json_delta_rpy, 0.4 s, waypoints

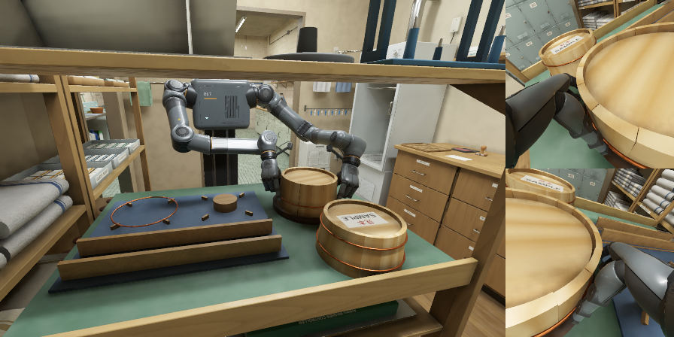R 510 177 851, 10 27 -96, 89 -46 -3, 70, tips 15 -16 120, 29 104 124, 6 36 72, -12 33 68. L 588 380 849, -12 -29 -95, -96 27 3, 70, tips 15 16 121, 29 -106 123, 6 -36 72, -12 -33 68. Base. Camera 1291 -102 1227, -93 21 -32, 21 98 1

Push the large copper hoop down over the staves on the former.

{"right": {"position": {"x": 0.4, "y": 4.8, "z": -6.6}, "rotation": {"roll": 0.8, "pitch": -0.4, "yaw": 0.8}, "grip": 0.68, "thumb": {"thumb_x": 7.6, "thumb_y": 2.4, "thumb_z": 1.5}, "index": {"index_x": 0.0, "index_y": -1.8, "index_z": 0.9}, "middle": {"middle_x": 0.0, "middle_y": -0.1, "middle_z": 0.0}, "ring": {"ring_x": -0.1, "ring_y": -0.1, "ring_z": 0.0}}, "left": {"position": {"x": -1.1, "y": -6.5, "z": -9.6}, "rotation": {"roll": -0.2, "pitch": -0.1, "yaw": -0.4}, "grip": 0.57, "thumb": {"thumb_x": 6.0, "thumb_y": -2.6, "thumb_z": 1.4}, "index": {"index_x": -0.7, "index_y": 4.0, "index_z": 1.3}, "middle": {"middle_x": 0.0, "middle_y": 0.1, "middle_z": 0.0}, "ring": {"ring_x": -0.1, "ring_y": 0.0, "ring_z": 0.1}}, "base": {"forward": 0.5, "left": 0.0, "turn_left": 0.0}}
